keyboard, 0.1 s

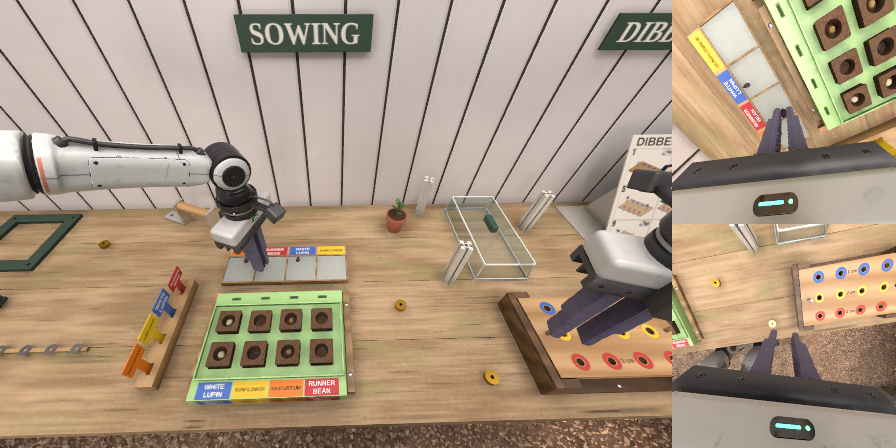R 330 366 149, 0 100 0, 96 0 -27, 27. L -173 495 356, 0 100 0, -34 0 -94, 11. Base. Head 0 46. Camera 561, 0 72 69, 100 0 0

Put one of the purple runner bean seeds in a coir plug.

L> d15 r2 s19 q2 x2
